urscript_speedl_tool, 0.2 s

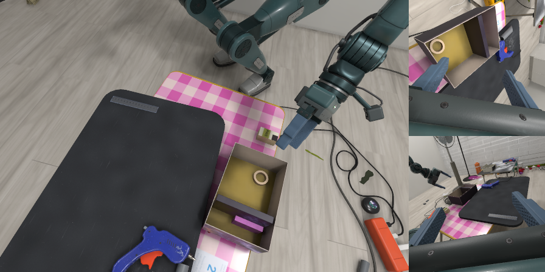R -182 293 741, 25 7 -97, -97 3 -25, 110. L 218 396 228, -44 73 -52, -65 -66 -38, 89. Camera 875, 7 86 51, 100 -8 0

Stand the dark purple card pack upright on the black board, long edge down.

speedl(in_tool([0.000, 0.000, 0.000, 0.00, 0.00, 0.00]), a=5) # right
rq_move(0) # right
speedl(in_tool([0.041, 0.048, 0.076, 0.31, -0.28, -0.61]), a=5) # left
rq_move(49) # left
